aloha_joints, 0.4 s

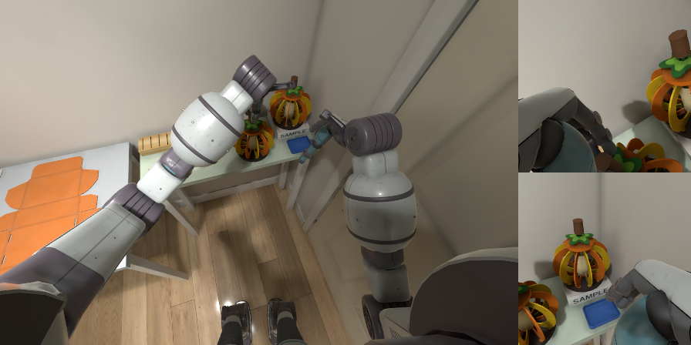R joints 10 13 1 133 15 -93 49, 537 -196 211, 12 46 -88, 88 -46 -12, 119, tips 21 -14 152, 30 130 154, 6 130 155. L joints 48 13 -46 103 5 -101 57, 687 -16 205, 0 0 -100, -97 -24 0, 20, tips 22 -37 153, 34 -77 155, 9 -79 154. Torso joints 554. Base. Camera 115 -5 758, 51 -3 -86, -6 -100 0
[0.831, 0.234, -0.798, 1.805, 0.079, -1.757, 1.004, 0.17, 0.022, -0.037, 0.153, 0.034, -0.077, 0.155, 0.009, -0.079, 0.154, 0.177, 0.225, 0.009, 2.326, 0.267, -1.618, 0.858, 1.00, 0.021, -0.014, 0.152, 0.030, 0.130, 0.154, 0.006, 0.130, 0.155, 0.554, 0.000, 0.000, 0.000]

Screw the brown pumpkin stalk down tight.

[0.830, 0.237, -0.804, 1.803, 0.078, -1.752, 1.006, 0.02, 0.023, -0.059, 0.146, 0.032, -0.066, 0.151, 0.008, -0.070, 0.150, 0.177, 0.224, 0.009, 2.326, 0.267, -1.618, 0.858, 1.00, 0.021, -0.014, 0.152, 0.030, 0.130, 0.154, 0.006, 0.130, 0.155, 0.554, 0.000, 0.000, 0.000]
